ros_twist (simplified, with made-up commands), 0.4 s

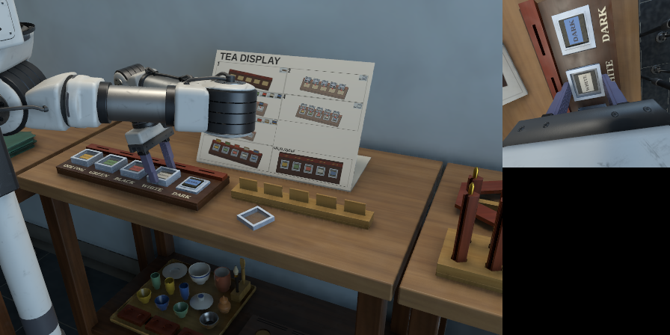R 557 19 844, 4 -21 -98, -99 -15 -1, 57. Base. Camera -128 -781 1377, 70 54 -46, 59 -80 -4

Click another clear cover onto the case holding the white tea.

twist: {linear: {x: 0.000, y: 0.001, z: 0.024}, angular: {x: 0.00, y: 0.00, z: 0.00}}
gripper: {position: 0.045}
cmd_vel: {linear: {x: 0.000, y: 0.000}, angular: {z: 0.000}}
